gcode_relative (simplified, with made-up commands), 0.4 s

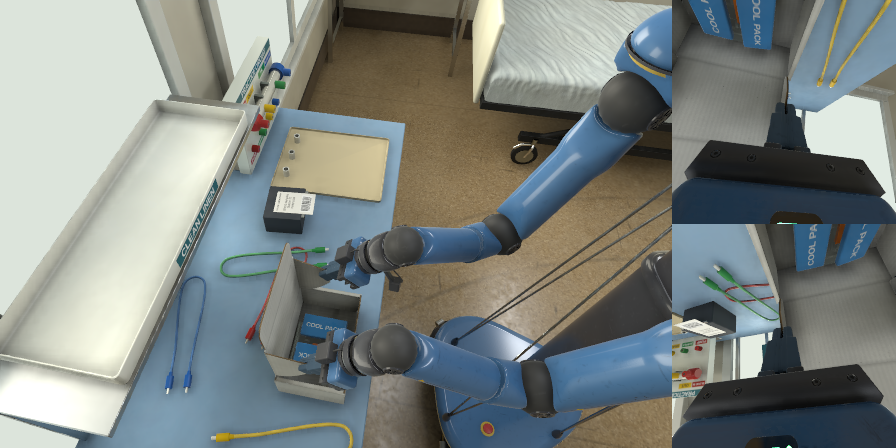R 639 -49 1040, 65 -14 -74, 21 98 0, 2. L 674 157 1040, 66 -9 -74, 14 99 0, 2. Base. Camera 622 399 1860, 0 -58 -81, -100 0 1

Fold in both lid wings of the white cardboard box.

T1 G91 G1 X-8.1 Y1.9 Z-5.6 A-0.8 B-4.2 C0.0 S2.9
T2 G91 G1 X-7.6 Y0.9 Z-6.6 A-0.6 B-4.2 C-0.2 S3.2
